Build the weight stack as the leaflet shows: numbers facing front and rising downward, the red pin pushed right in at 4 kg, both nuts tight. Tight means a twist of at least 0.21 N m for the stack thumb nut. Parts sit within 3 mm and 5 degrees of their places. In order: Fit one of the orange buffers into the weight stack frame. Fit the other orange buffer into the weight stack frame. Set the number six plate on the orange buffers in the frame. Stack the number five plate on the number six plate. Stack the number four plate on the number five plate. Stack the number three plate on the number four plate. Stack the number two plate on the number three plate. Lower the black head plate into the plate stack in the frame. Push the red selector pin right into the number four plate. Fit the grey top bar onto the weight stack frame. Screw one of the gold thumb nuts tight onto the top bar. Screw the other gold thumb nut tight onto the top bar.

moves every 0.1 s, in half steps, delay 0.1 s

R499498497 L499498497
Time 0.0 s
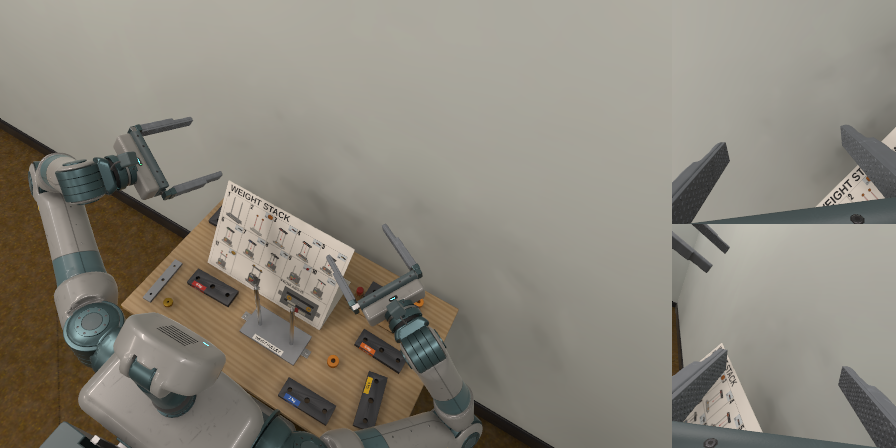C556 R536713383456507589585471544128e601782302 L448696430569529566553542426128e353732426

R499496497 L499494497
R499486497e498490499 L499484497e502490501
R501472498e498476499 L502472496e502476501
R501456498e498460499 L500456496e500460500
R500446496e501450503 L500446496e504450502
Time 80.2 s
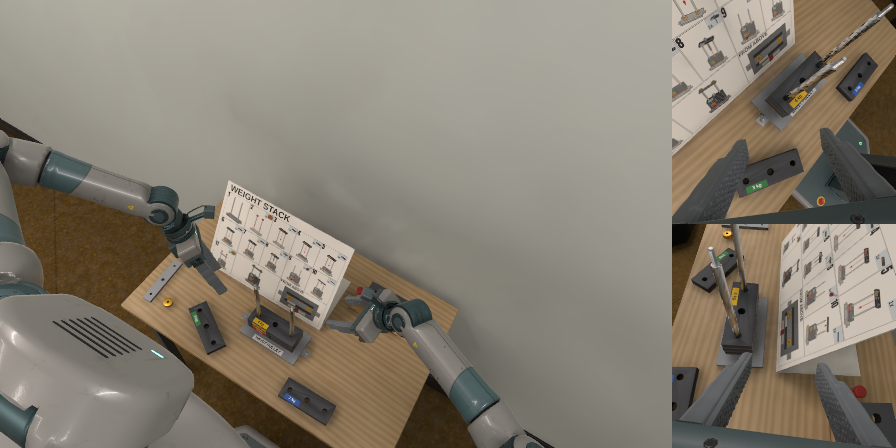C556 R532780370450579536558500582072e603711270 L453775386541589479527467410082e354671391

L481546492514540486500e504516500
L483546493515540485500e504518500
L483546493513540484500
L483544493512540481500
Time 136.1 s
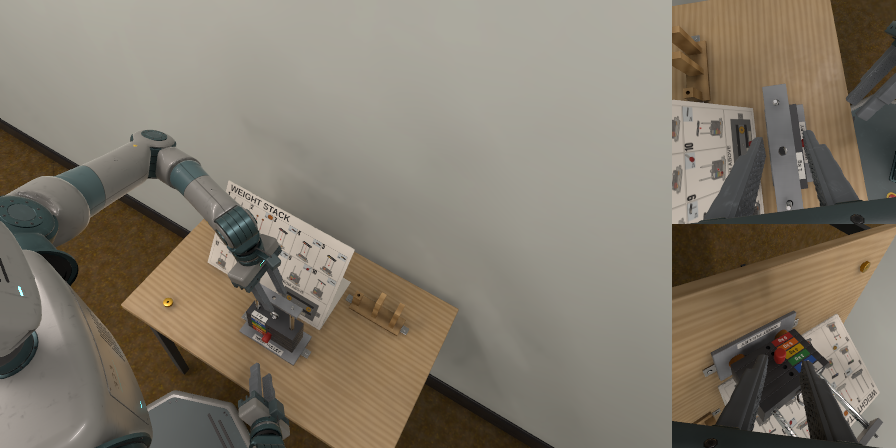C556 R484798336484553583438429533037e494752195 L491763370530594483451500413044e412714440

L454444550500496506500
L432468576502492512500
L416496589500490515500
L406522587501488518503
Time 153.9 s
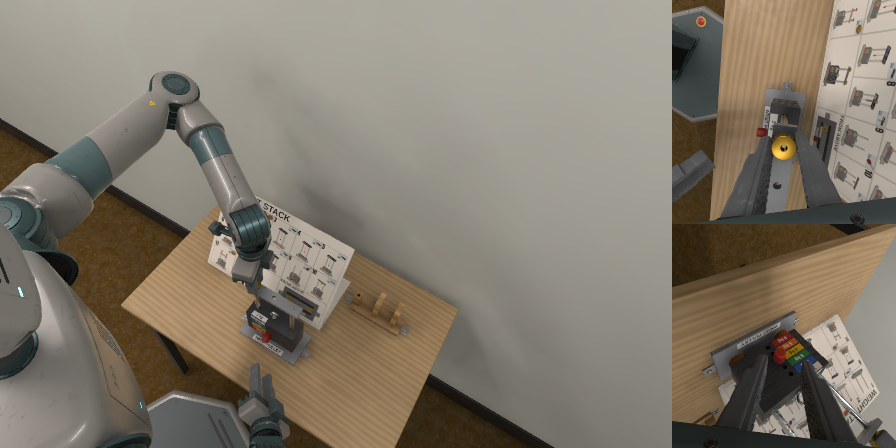C556 R484798336484553583438429533037e494753195 L478763378499600500542500591027e431676445

L500496500501584498500
hold
hold
hold
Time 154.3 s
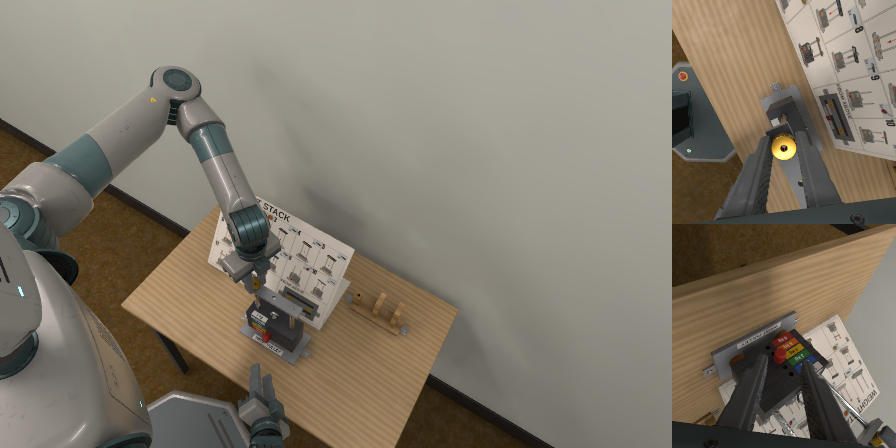C556 R484798336484553583438429533037e494753195 L478763378500600500572500570027e432674445

L500496500500502500500
hold
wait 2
L500496500500500500515
hold
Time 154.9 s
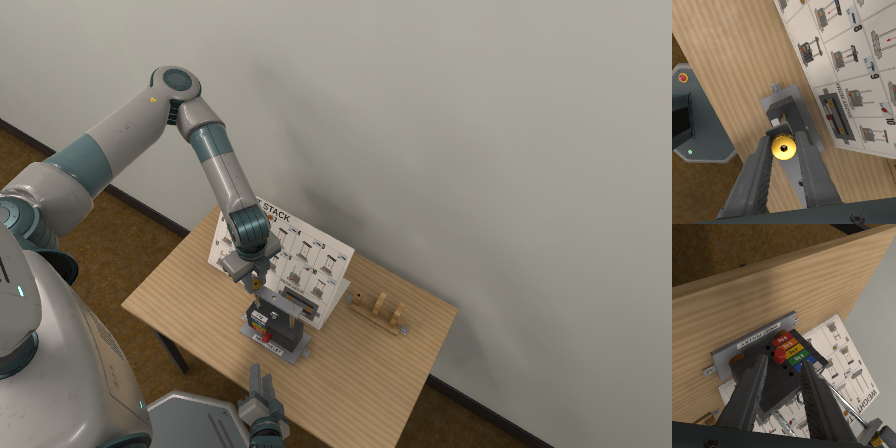C556 R484798336484553583438429533037e494753195 L479763378500600500572500569043e432674445

hold
hold
L498500499501492498500
L498500499501456498500
L498498499500416500500
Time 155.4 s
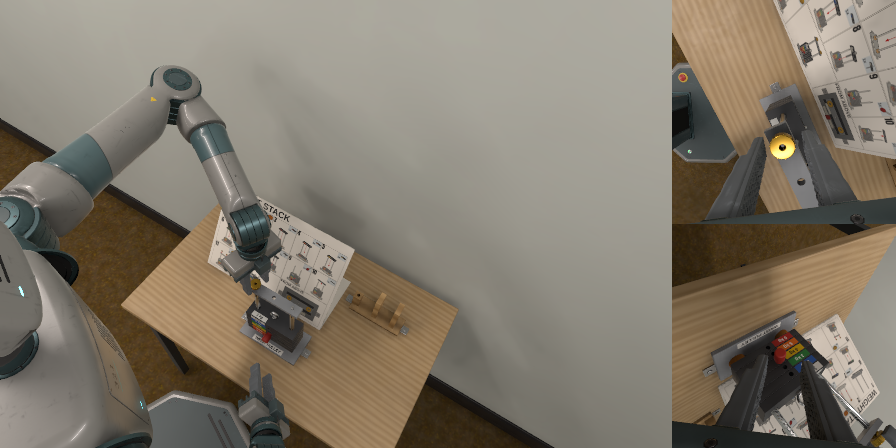C556 R484798336484553583438429533037e494753195 L479763378500600500570500572042e431674445

L498498499500388500500
L498498499500378500500e493518501
L498500499500374500500
L499498497501374498500
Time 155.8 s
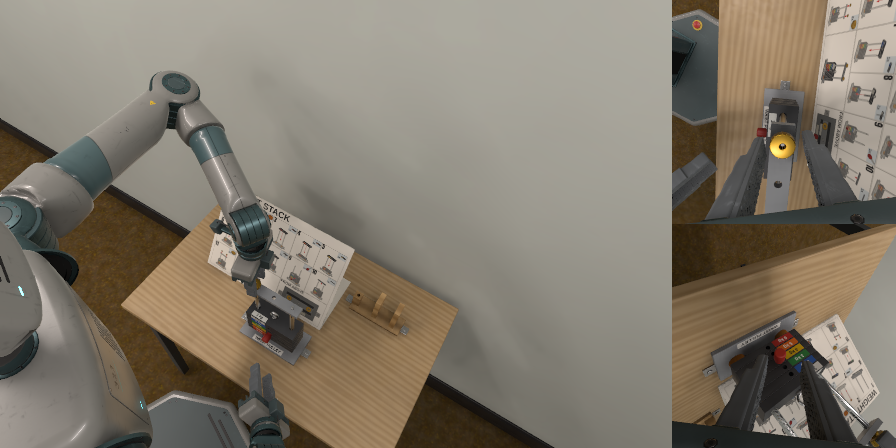C556 R484798336484553583438429533037e494752195 L479763378500600500509500600042e430678445

L499498497501376498500
L496498498500376500500
L496498498500376500500
L498500499500374500500e494520500
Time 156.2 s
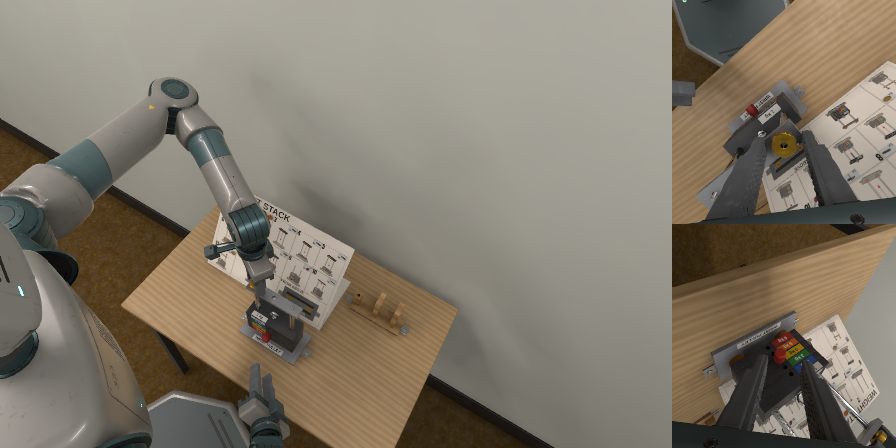C556 R484798336484553583438429533037e494753195 L479762378500600500436500577042e428684445

L498500499500374500500
L498498499501374498500
L498498499501376498500
L499498497500376500500
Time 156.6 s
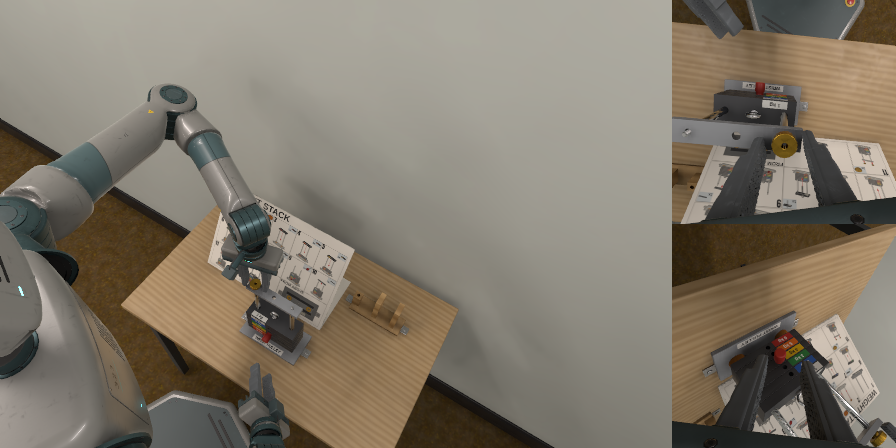C556 R484798336484553583438429533037e494753195 L479763378500600500400500508042e427688445

L498500499500376500500
L498500499500376500500e495522496
L498500499501376498500
L498498499501374498500
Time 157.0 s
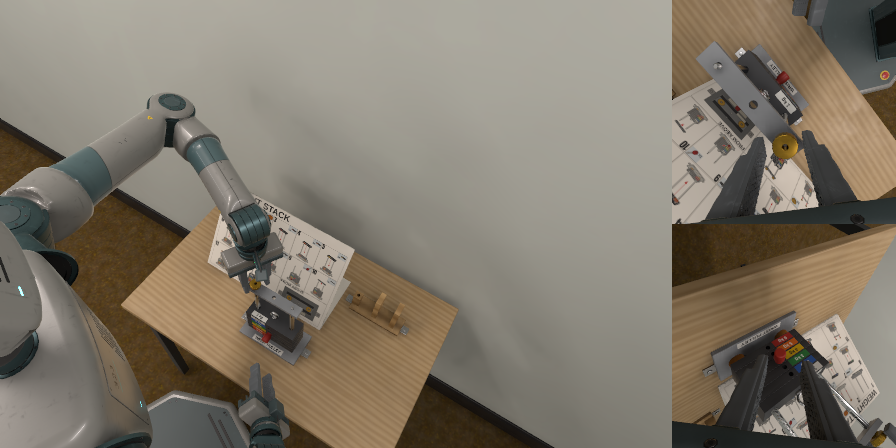C556 R484798336484553583438429533037e494753195 L479763378500600500423500436042e426692444

L498498499500374500500
L498498499500374500500
L498498499502376501500
L499498497502376501500e499526493
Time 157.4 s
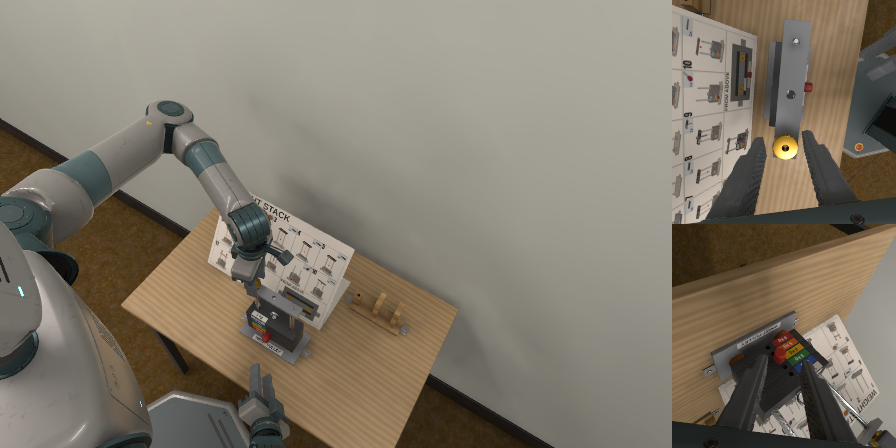C556 R484798336484553583438429533037e494753195 L479762378500600500501500400042e424698443

L499500497500376500500
L498498499501376498500
L496500498501376498500
L498498499503374499500e497526490
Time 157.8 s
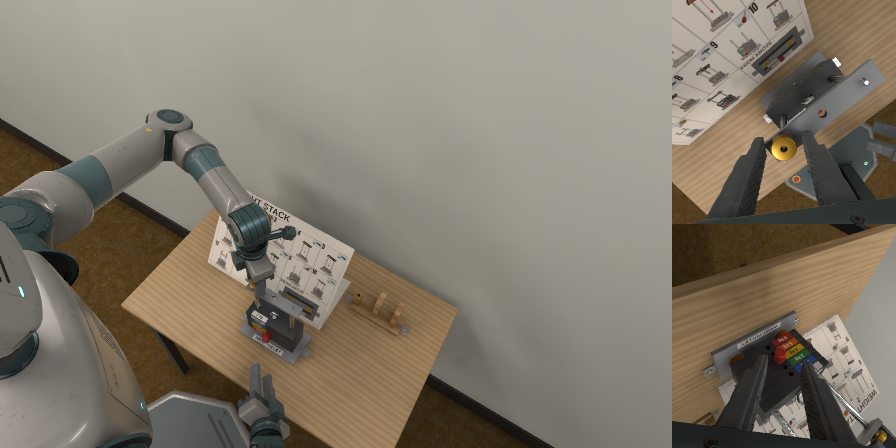C556 R484798336484553583438429533037e494753195 L479762378500600500564500423042e423704442

L498500499500374500500
L498498499500382500500
L498498499500420500500
L499498497500460500500
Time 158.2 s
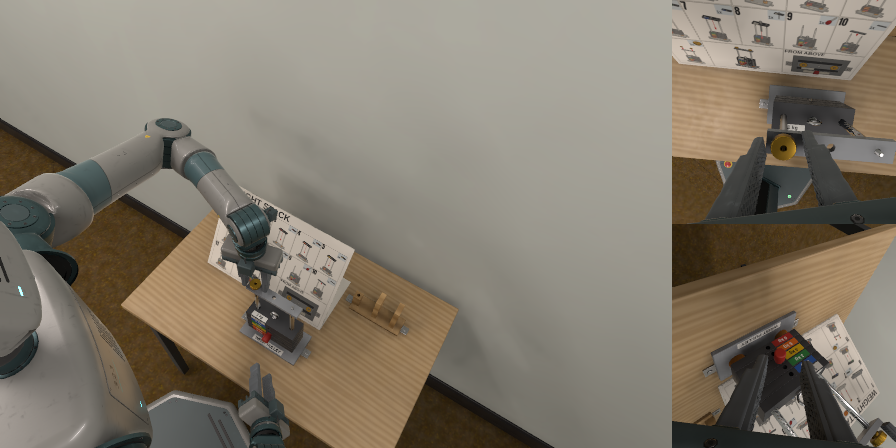C556 R484798336484553583438429533037e494753195 L479763378500600500599500488042e422708440

hold
L498500499500498500474
hold
hold
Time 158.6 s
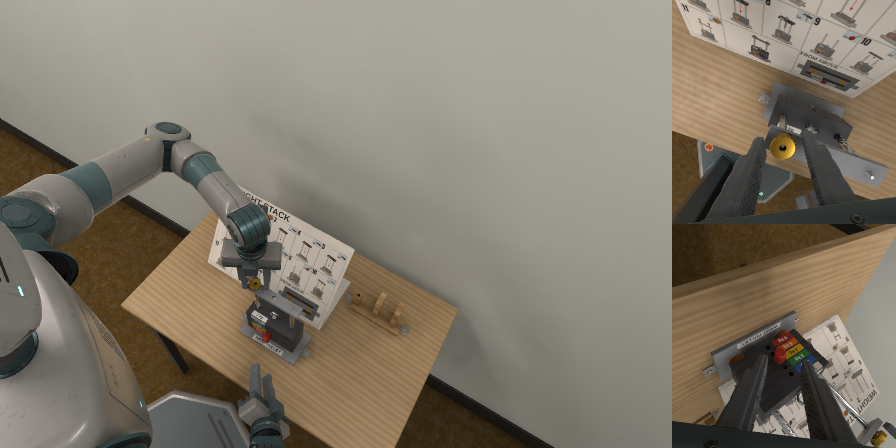C556 R484798336484553583438429533037e494753195 L479763378500600500600500498030e422709440

hold
L500498500501508498500
L500498500501544498500
L500498500500586500500
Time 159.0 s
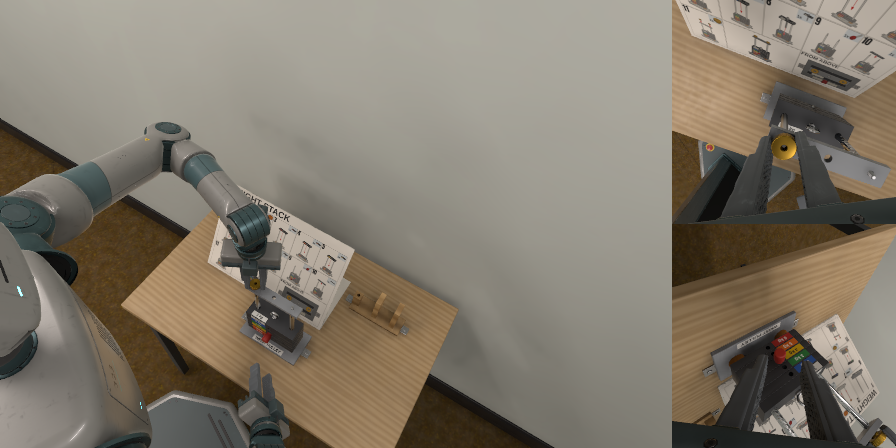C556 R484798336484553583438429533037e494753195 L478763378500600500600500495026e422708440

L500498500500616500500e508466512
L500498500500624500500
L500498500500626500500
L500498500500628500500
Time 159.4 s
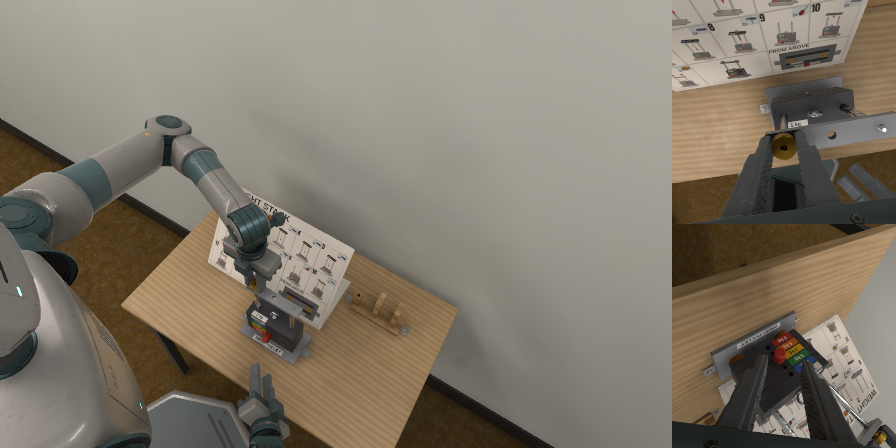C556 R484798336484553583438429533037e494753195 L479763378500600500574500433026e423703442

L500498500500628500500e509466510
L500498500500628500500
L500498500500626500500
L500498500500628500500
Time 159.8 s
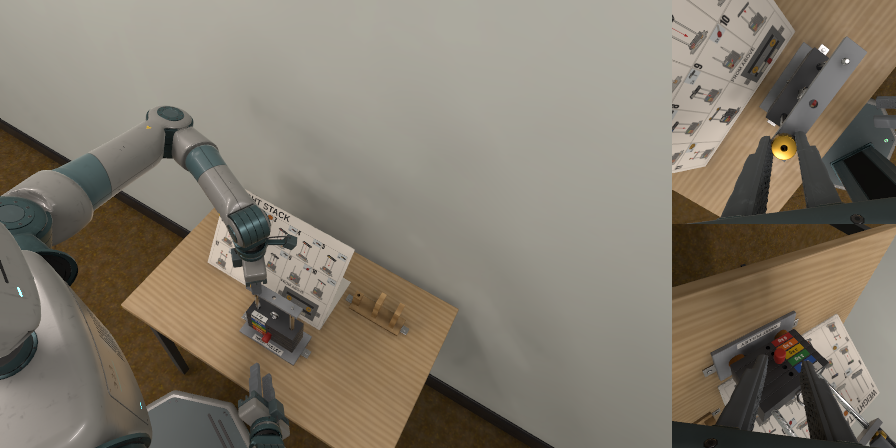C556 R484798336484553583438429533037e494753195 L479763378500600500494500400026e425697443

L500498500500628500500
L500498500500628500500e508466507
L500498500500626500500
L500498500500626500500
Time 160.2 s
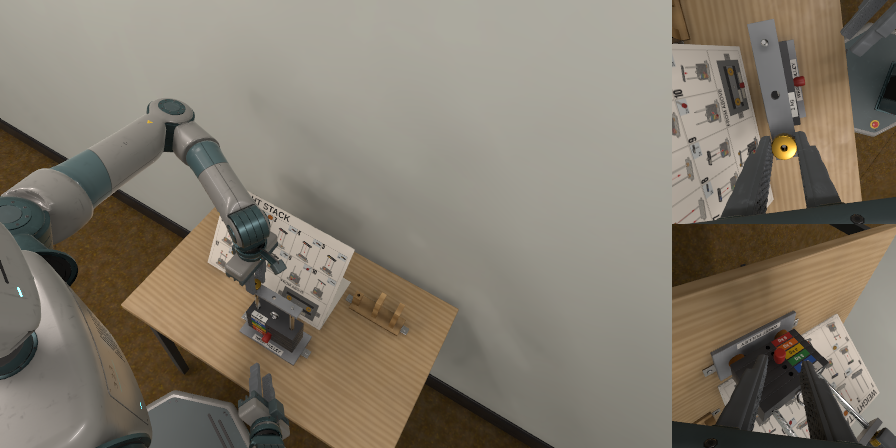C556 R484798336484553583438429533037e494753195 L479763378500600500431500428026e426692444

L499498502500628500500
L499498502500628500500
L499498502499628502500
L499496502499626502500e509466504
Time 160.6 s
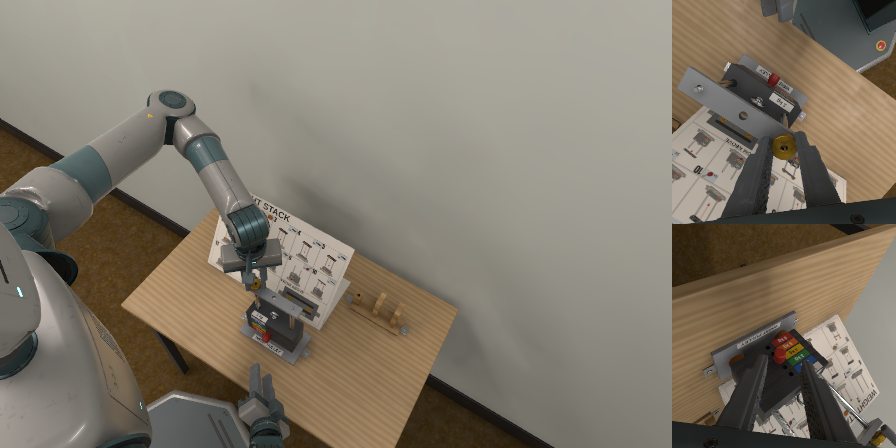C556 R484798336484553583438429533037e494753195 L478763378500600500400500508027e427688445

L500496500500626500500
L500496500500628500500
L502496501500628500500
L502496501500628500500e510470502
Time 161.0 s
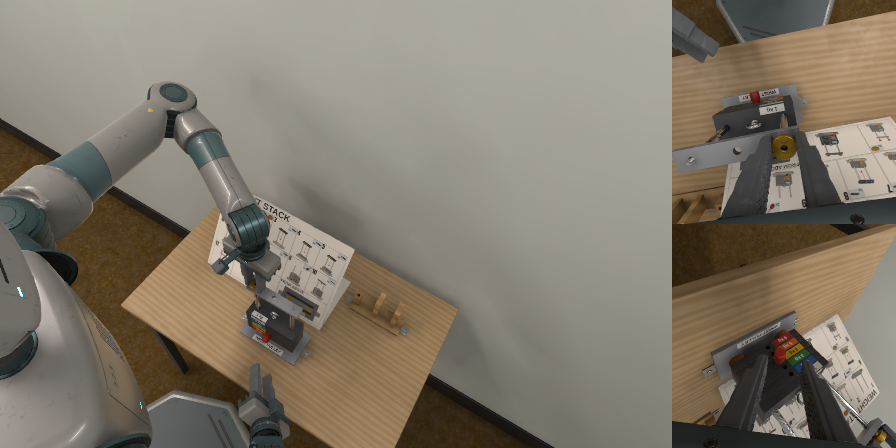C556 R484798336484553583438429533037e494753195 L478763378499600500436500577026e429683445

L502496501501628498500
L502496501501628498500
L502496501501626498500
L502496501501626498500e509472499
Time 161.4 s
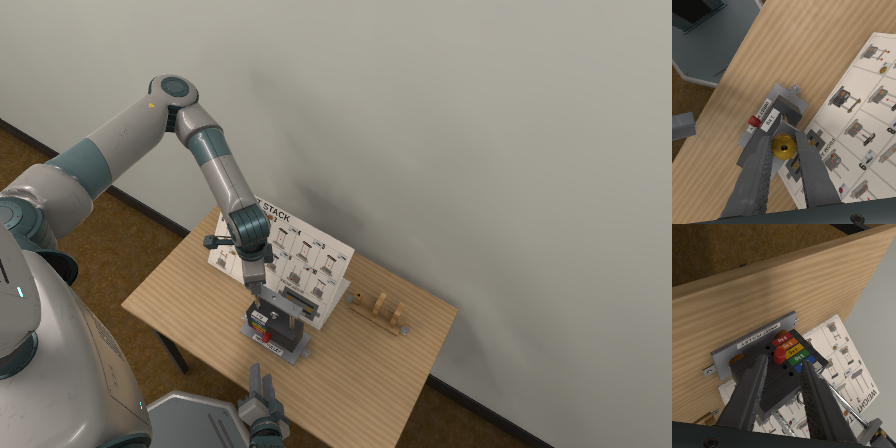C556 R484798336484553583438429533037e494753195 L478763378499600500500500600026e430678445

L502496501500628500500
L502496501500620500500
L500496500500584500500
hold
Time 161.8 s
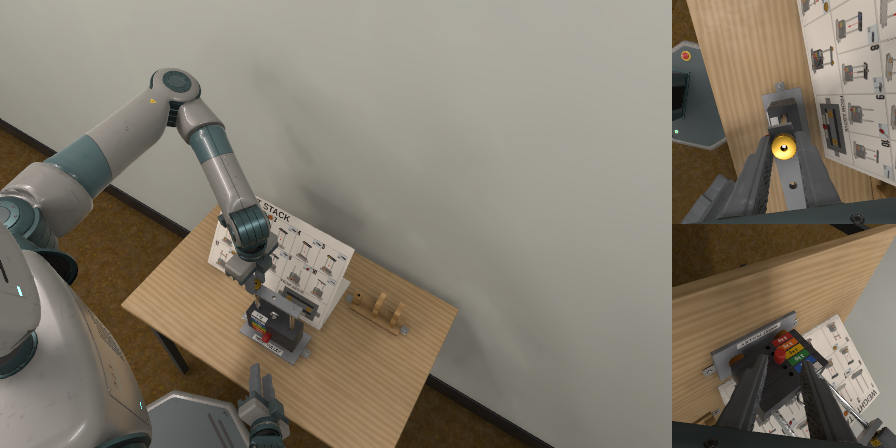C556 R484798336484553583438429533037e494753195 L478763378499600500569500573026e432674445

hold
hold
hold
L500496500499500497515
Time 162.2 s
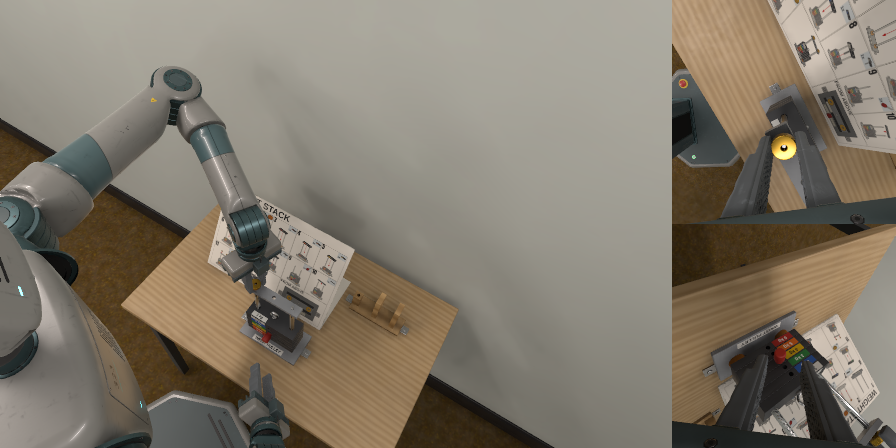C556 R484798336484553583438429533037e494753195 L478763378499600501576500565026e432674445

hold
L498498499500500500500
hold
L499498497500478500500e503500499
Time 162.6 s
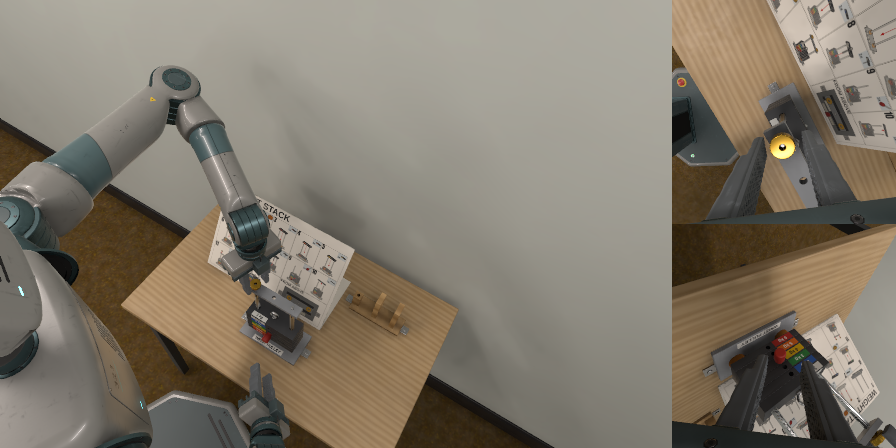C556 R484798336484553583438429533037e494753195 L479763378500600500576500565041e432674445

L499498497500436500500
L498498499500398500500
L498500499500380500500
L498500499500376500500e494522500
